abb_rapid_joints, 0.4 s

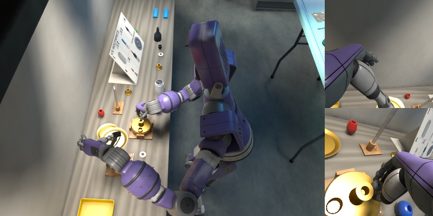R joints 24 19 -36 116 -17 -108 80, 389 -160 73, 0 1 -100, 65 -76 -1, 19, tips 14 29 124, 24 64 125, 6 62 125, -10 42 56. L joints 79 66 -37 101 97 -63 51, 517 230 475, 7 -76 -64, -100 -9 0, 96, tips 15 12 123, 21 -106 124, 4 -106 125, -13 -107 122. Torso joints 510. Base. Camera 234 832 1522, 2 -59 -81, -100 -6 2
T_ROB_R: MoveAbsJ [23.6,18.5,-36.3,115.7,-16.9,-108.5,79.6], vmax, fine, tool0;
T_ROB_R: g_MoveTo 19.3;
T_ROB_R: Set_thumb [13.9,28.7,124.1];
T_ROB_R: Set_index [24.0,63.9,125.4];
T_ROB_R: Set_middle [5.6,62.2,124.7];
T_ROB_R: Set_ring [-9.9,42.0,56.4];
T_ROB_L: MoveAbsJ [79.1,66.5,-37.3,100.7,96.7,-62.6,51.4], vmax, fine, tool0;
T_ROB_L: g_MoveTo 96.0;
T_ROB_L: Set_thumb [15.1,12.0,123.1];
T_ROB_L: Set_index [21.1,-105.7,124.2];
T_ROB_L: Set_middle [4.0,-106.2,125.3];
T_ROB_L: Set_ring [-12.5,-106.9,121.5];
Set_torso [510.3];
Set_base [0.0,0.0,0.0];

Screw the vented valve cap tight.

T_ROB_R: MoveAbsJ [22.3,30.2,-38.0,121.4,-4.7,-92.8,66.4], vmax, fine, tool0;
T_ROB_R: g_MoveTo 24.7;
T_ROB_R: Set_thumb [13.6,25.5,124.5];
T_ROB_R: Set_index [24.2,66.8,125.6];
T_ROB_R: Set_middle [5.5,65.4,125.1];
T_ROB_R: Set_ring [-9.9,40.9,57.4];
T_ROB_L: MoveAbsJ [79.1,66.5,-37.4,100.7,96.6,-62.6,51.5], vmax, fine, tool0;
